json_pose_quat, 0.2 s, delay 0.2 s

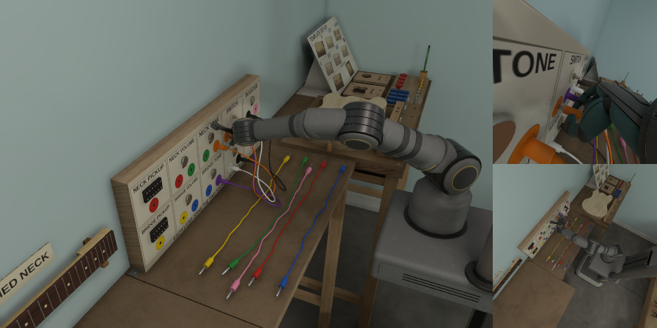R 652 -62 157, 53 -23 -81, -3 -97 26, 3, tips 14 27 90, 15 47 92, 5 39 52. Base. Camera 114 960 797, 37 -76 -53, -90 -43 -2
{"arm": {"position": [0.652, -0.062, 0.157], "rotation": [0.130, 0.952, 0.023, 0.277], "gripper": 0.003, "thumb": [0.014, 0.027, 0.090], "index": [0.015, 0.047, 0.092], "middle": [0.005, 0.039, 0.052]}, "base": [0.000, 0.000, 0.000]}

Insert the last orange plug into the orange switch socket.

{"arm": {"position": [0.665, -0.062, 0.158], "rotation": [0.130, 0.947, 0.029, 0.291], "gripper": 0.000, "thumb": [0.018, 0.050, 0.075], "index": [0.021, 0.024, 0.072], "middle": [0.005, 0.038, 0.053]}}
